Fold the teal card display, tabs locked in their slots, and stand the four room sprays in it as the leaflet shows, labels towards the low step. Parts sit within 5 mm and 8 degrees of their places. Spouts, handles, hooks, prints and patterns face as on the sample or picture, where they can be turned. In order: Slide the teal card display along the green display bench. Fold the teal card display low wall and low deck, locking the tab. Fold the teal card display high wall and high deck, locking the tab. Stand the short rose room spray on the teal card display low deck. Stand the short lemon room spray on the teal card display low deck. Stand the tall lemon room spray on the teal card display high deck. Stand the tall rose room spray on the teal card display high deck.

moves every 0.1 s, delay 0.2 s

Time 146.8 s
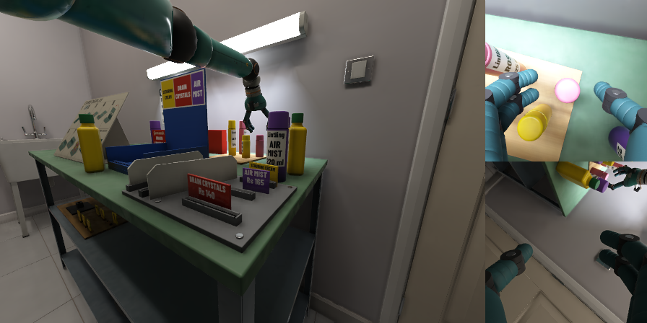C511 R568456283500555583453427549073t500454646i512544646m488545647e609426173 L521501431524587542587500450060t500539646i512462646m488462647e466454344 E546511

L501518501499503501500t500496500i500504500m500504500
L502516502t500495500i500505500m500505500
L501512502t500495500i500505500m500505500
L501506501i500502500
Lt500490498i500508499m500508499
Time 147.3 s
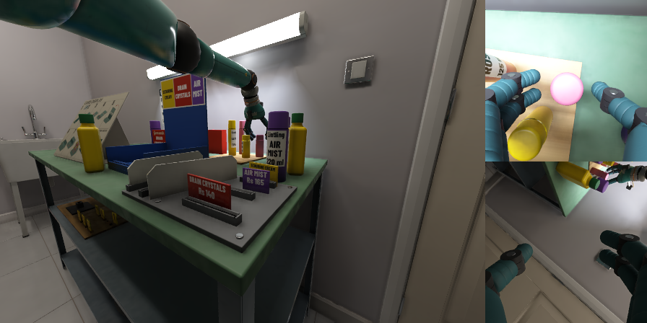C511 R568456283500556583453427549073t500454646i512544646m488545647e609426173 L522510432525589539583501444052t500535646i512466646m488466647e468459345 E546511

Lt500496500i500502500m500503500
Lt500492498i500507499m500507499
Lt500496500i500504500m500505500
hold
Lt500498501i500504500m500504500
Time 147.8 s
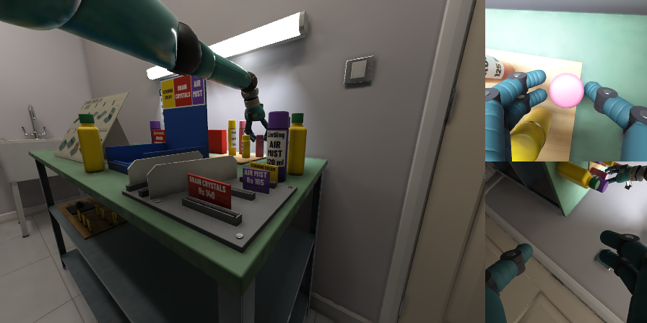C511 R568456283500555583453427549073t500454646i512544646m488545647e609426173 L522510432526589539583501444036t500526644i512473646m488474646e468459345 E546511

Lt500497501i500504501m500504500
Lt500501500m500499500
Lt500502500i500504500m500499500
Li500505500
Li500505500
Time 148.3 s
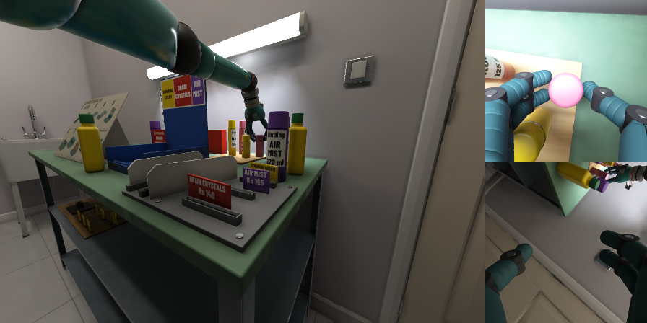C511 R568456283500555583453427549073t500454646i512544646m488545647e609426173 L522510432526589539583501444032t500526645i512478647m488475647e468459345 E546511

Li500505500
Lt500498500i500502500m500502500
Lt500490497i500506497m500507498
Lt500488497i500507497m500508498
hold
Lt500489497i500509497m500508498
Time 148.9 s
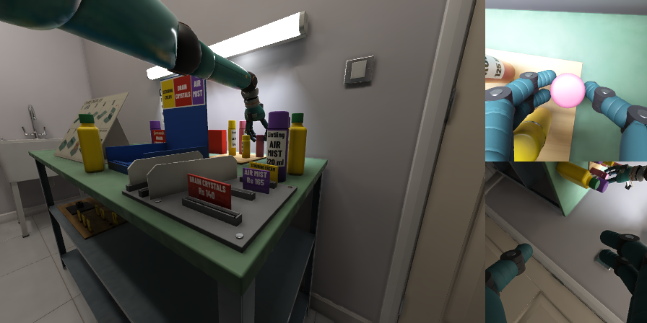C511 R568456283500555583453427549073t500454646i512544646m488545647e609426173 L522510432526589539583501444028t500525645i512482646m488477646e468459345 E546511

Lt500487495i500511496m500510497
Lt500485495i500512496m500511497
Lt500484495i500513496m500512497
Lt500485495
hold
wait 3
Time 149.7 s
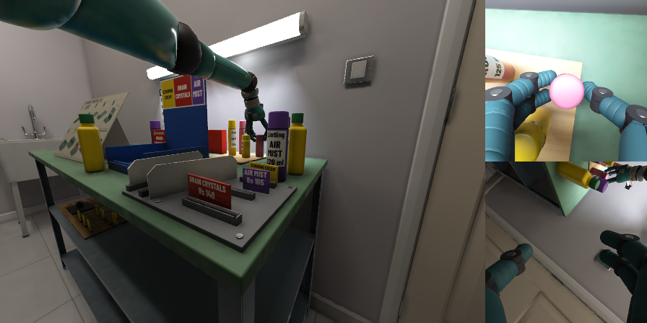C511 R568456283500555583453427549073t500454646i512544646m488545647e609426173 L522510432525589539583501444027t500524645i512482646m488478646e468459345 E546511

hold
L500493501
L500484500
L501473499
L500464498
L500456496t500482494i500514495m500513496
L499451494t500480493i500516494m500515495
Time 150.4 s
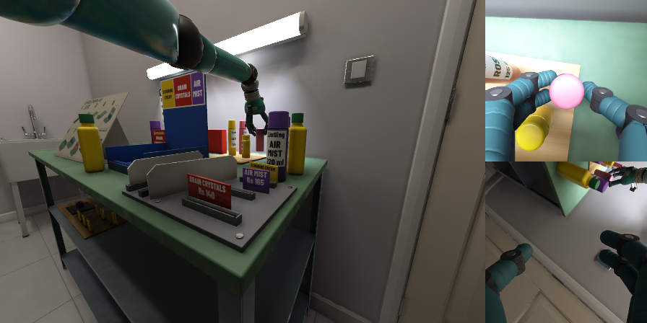C511 R568456283500555583453427549073t500454646i512544646m488545647e609426173 L522499431526589539583501444027t500524645i512482646m488478646e470455344 E546511

L499450490t500478491i500518493m500517494
L498452487
L497454483e490473493
L497455479
L496457474
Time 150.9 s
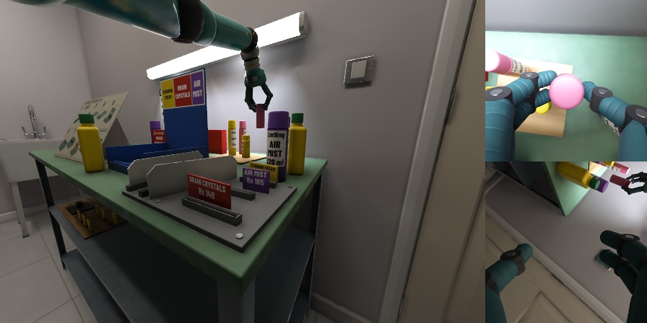C511 R568456283500555583453427549073t500454646i512544646m488545647e609426172 L521473425526589539583501444026t500523645i512483646m488478646e470442340 E546511

L495461470
L494465465
L494469462
L494476459
L494484460
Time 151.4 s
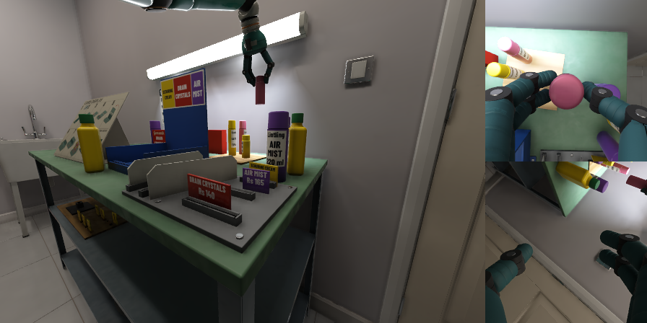C511 R568456283500555583453427549073t500454646i512544646m488545647e609426173 L518452408525588539583501444026t500523645i512483646m488478646e455431337 E546511

L495492469
L497497481
L499499491t500481493i500516494m500515495
Lt500486495i500513495m500512496
hold
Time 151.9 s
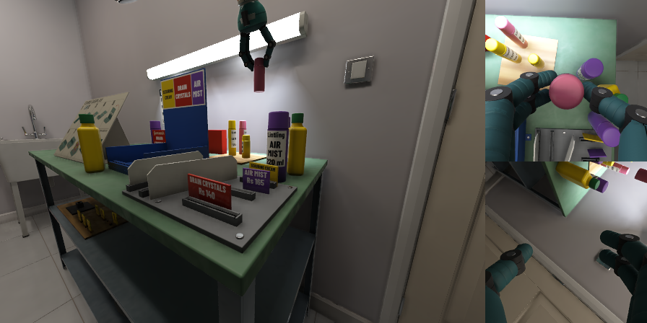C511 R568456283500555583453427549073t500454646i512544646m488545647e609426172 L516447394525588539583501444026t500523645i512483646m488478646e445430335 E546511

hold
L500491503500498499500t500485495
L500480506501495498500
L502468506503490496500e512485493
L505459505505485494500
L507453504507483493500t500483494
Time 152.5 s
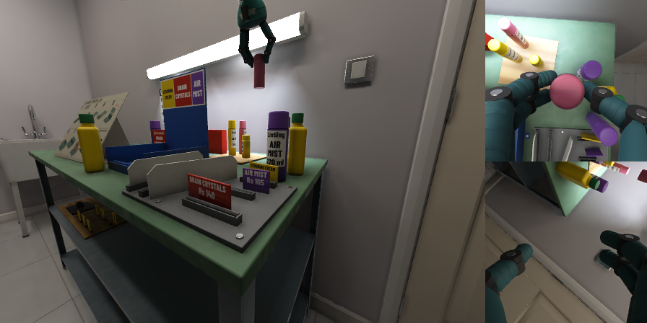C511 R568456283500556583453427549073t500454646i512544646m488545647e609426172 L516442395525588541586499449027t500524645i512483646m488478646e449427333 E546511

L509453503507483493500t500481493i500515494m500514495
L510455502507483494500t500479492i500517494m500516495
L510459500507484494500t500478491i500517493m500517494
L509468497507486495500
L507477496506488497500
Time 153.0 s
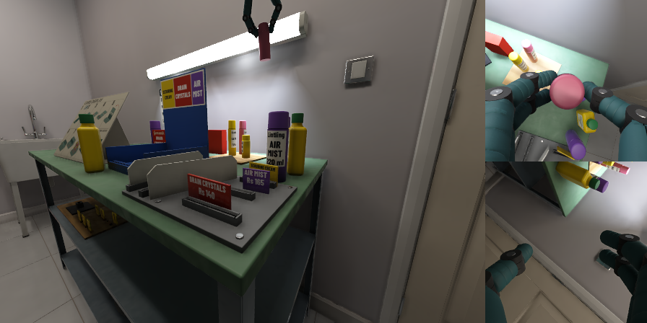C511 R568456283500555583453427549073t500454646i512544646m488545647e609426173 L520417398520579558597492477026t500524645i512483646m488478646e463416327 E546511

L504488498504493499500
hold
hold
hold
hold
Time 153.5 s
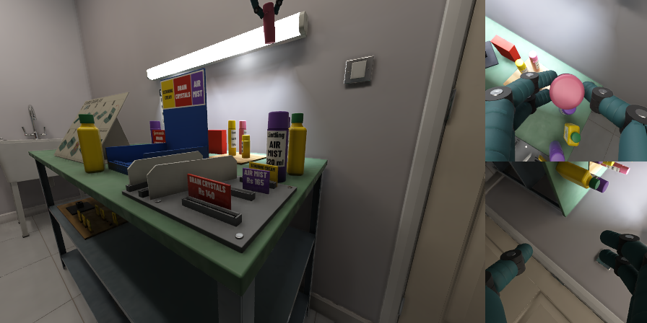C511 R568456283500555583453427549073t500454646i512544646m488545647e609426173 L522408397514574566599489490026t500524645i512483646m488478646e467413324 E546511

B499502500
B498505500
B497508501
B495511501
B494514501
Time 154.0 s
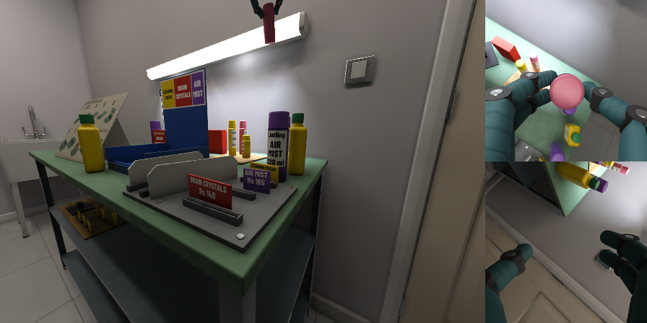C511 R568456283500555583453427549073t500454646i512544646m488545647e609426173 L523408397514574566599489490026t500524645i512483646m488478646e466413325 E546511

B492517501
L499500500500500499500 B491520502
B490523502
B489526502
B488528502
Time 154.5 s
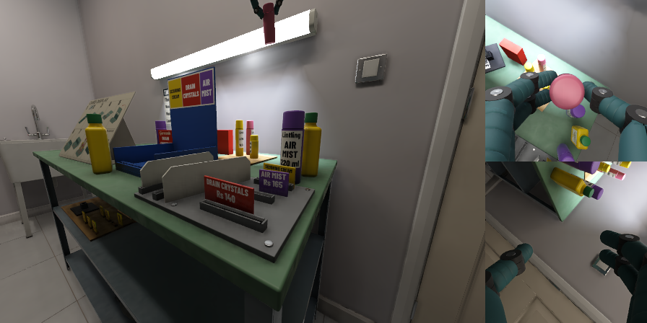C511 R568456283500555583453427549073t500454646i512544646m488545647e608426173 L522409397515573566599489490026t500524645i512483646m488478646e465413325 E546511

B487530502
B486532502
B485534503
B485535503
B484536503
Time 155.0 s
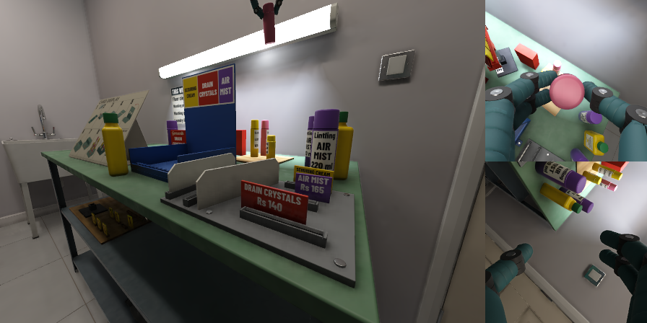C511 R568456283500555583453427549073t500454646i512544646m488545647e607426174 L522409397515573566599489490026t500524645i512483646m488478646e464413325 E546511

B484537503
B483539503
B483539503
B483539503
B483539503
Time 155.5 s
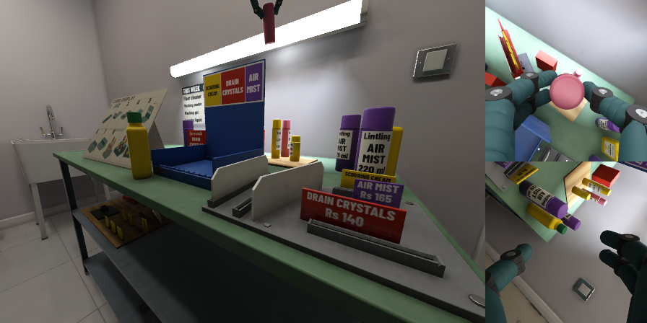C511 R568456283500555583453427549073t500454646i512544646m488545647e609426173 L522408396515573566599489490026t500524645i512483646m488478646e466413324 E546511

B483539503
B484537503
B484536503
B485535502
B485535502
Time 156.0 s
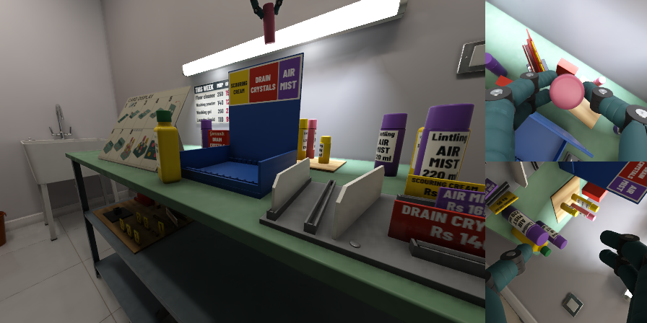C511 R568456283500555583453427549073t500454646i512544646m488545647e608426173 L522409397515574566599489490026t500524645i512483646m488478646e464413325 E546511

B486533502
B487531503
B487528503
B488526502
B490523501
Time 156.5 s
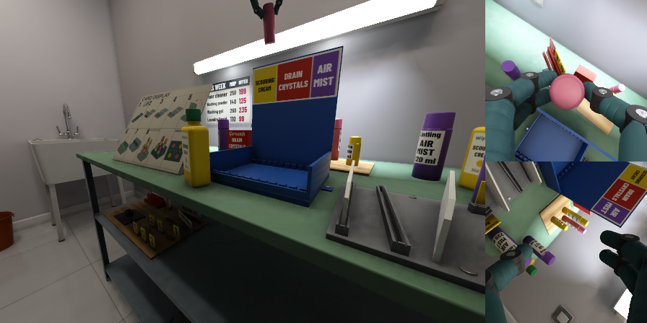C511 R568456283500555583453427549073t500454646i512544646m488545647e608426173 L522409397515574566599489490026t500524645i512483646m488478646e465413325 E546511

B491521501
B492518502
B494515502
B495512501
B496509500
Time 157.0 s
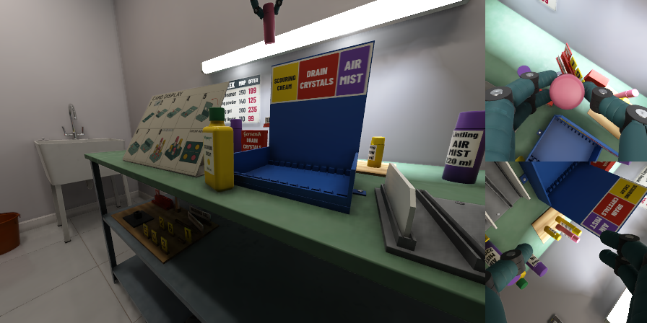C511 R568456283500556583453427549073t500454646i512544646m488545647e609426173 L522409397515574566599489490026t500524645i512483646m488478646e466413325 E546511

B497506500
hold
hold
B500502500
B500505500
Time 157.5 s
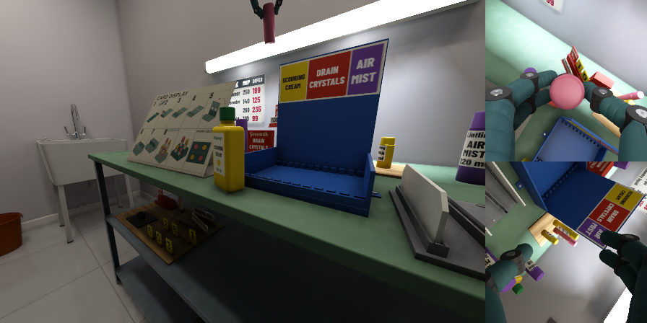C511 R568456283500556583453427549073t500454646i512544646m488545647e610426172 L522409397515573566599488490026t500524645i512483646m488478646e467413324 E546511

B500507501
B500509501
B500511500
B500513500
B500515501
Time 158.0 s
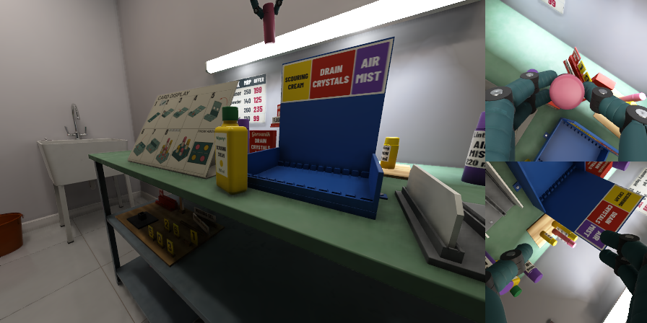C511 R568456283500555583453427549073t500454646i512544646m488545647e609426173 L522409397515573566599489490026t500524645i512483646m488478646e466413325 E546511

B500517501
B499519501
B499520501
B500522501
B500524501
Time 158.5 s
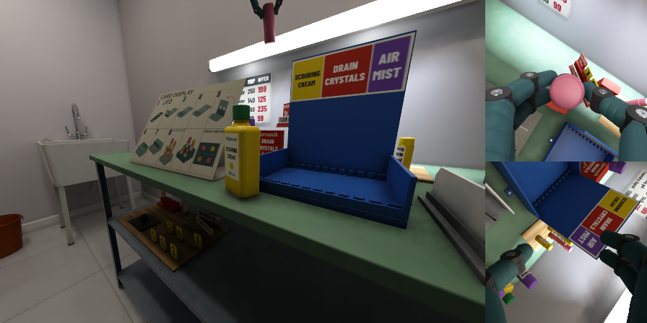C511 R568456283500555583453427549073t500454646i512544646m488545647e609426173 L522409397515574566599489490026t500524645i512483646m488478646e465413325 E546511

B499525501
B499527501
B500528501
B500530502
B499531502
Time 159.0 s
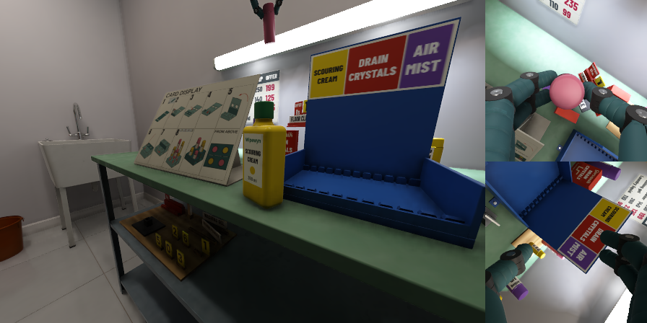C511 R568456283500555583453427549073t500454646i512544646m488545647e608426174 L522408396515573566599489490026t500524645i512483646m488478646e465413326 E546511

B499532502
B499534501
B499535501
B499536502
B500536502
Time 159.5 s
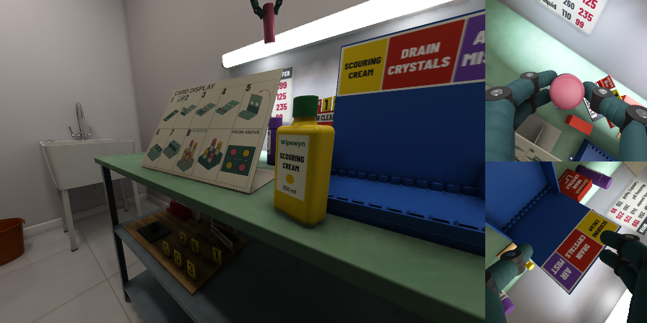C511 R568456283500555583453427549073t500454646i512544646m488545647e608426174 L522408396515573566599489490026t500524645i512483646m488478646e465413326 E546511

B500537502
B499538502
B499539502
B499539502
B499540502
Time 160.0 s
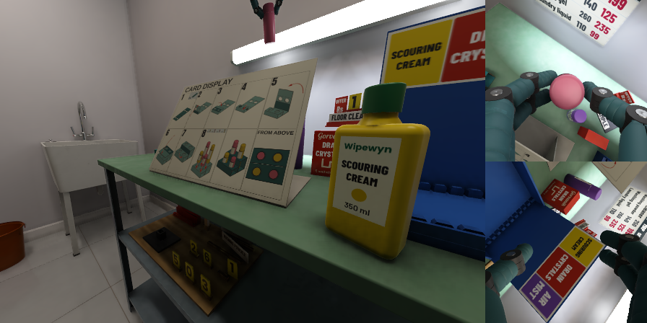C511 R568456283500555583453427549073t500454646i512544646m488545647e608426174 L522409397515574566599489490026t500524645i512483646m488478646e465413326 E546511

B499540501
B499540501
B499540502
B500541502
B500540502
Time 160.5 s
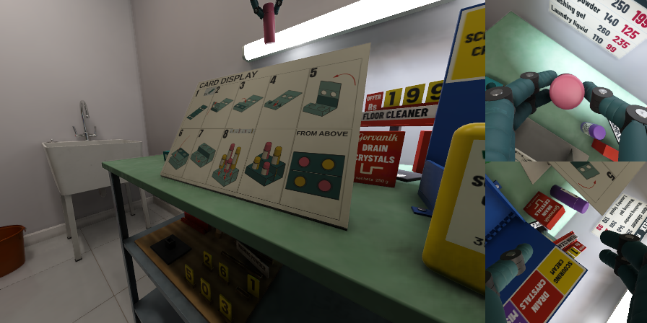C511 R568456283500555583453427549073t500454646i512544646m488545647e608426174 L522409397515574566599489490026t500524645i512483646m488478646e465413326 E546511

B499540502
B499540502
B499540502
B499539502
B499538502
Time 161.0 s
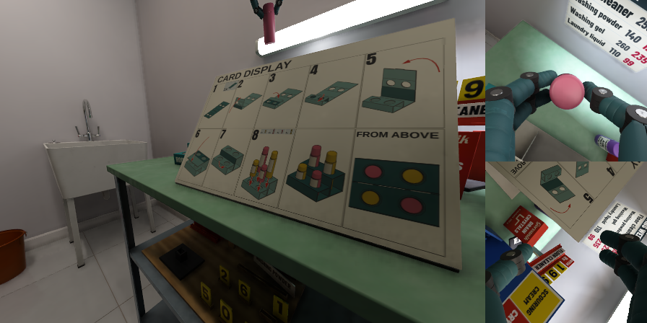C511 R568456283500555583453427549073t500454646i512544646m488545647e608426174 L522408396515573566599489490026t500524645i512483646m488478646e465413326 E546511

B499537502
B499537502
B500536501
B500535501
B499533502
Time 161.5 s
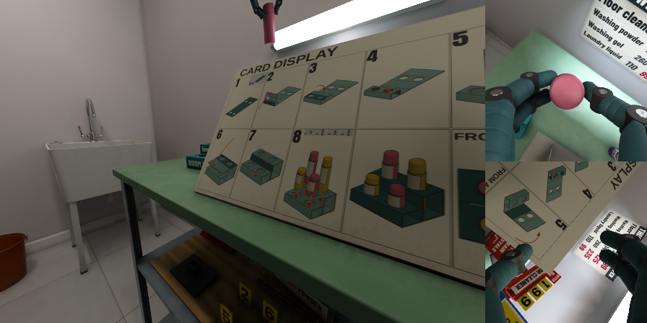C511 R568456283500555583453427549073t500454646i512544646m488545647e608426174 L522408397515573566599489490026t500524645i512483646m488478646e465413326 E546511

B499532502
B499531501
B500530501
B500529502
B499527502
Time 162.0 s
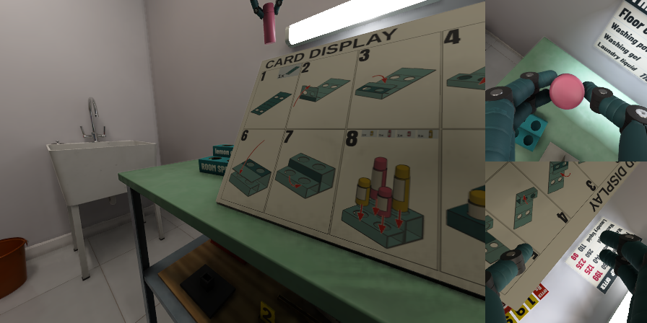C511 R568456283500555583453427549073t500454646i512544646m488545647e608426174 L522409397515573566599489490026t500524645i512483646m488478646e465413326 E546511

B499525501
B500524501
B500522501
B500521501
B499519501
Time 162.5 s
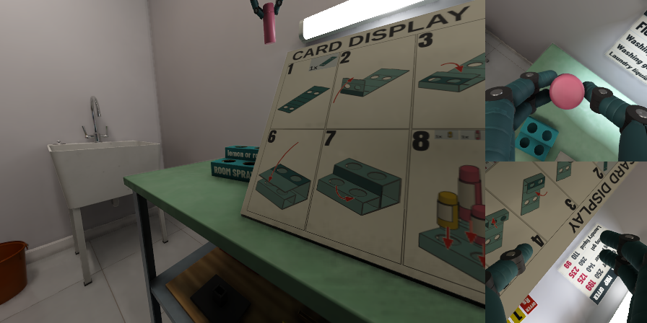C511 R568456283500555583453427549073t500454646i512544646m488545647e609426173 L522408396515573566599489490026t500524645i512483646m488478646e466413325 E546511

B499517501
B500514500
B500512500
B500511501
B500509501
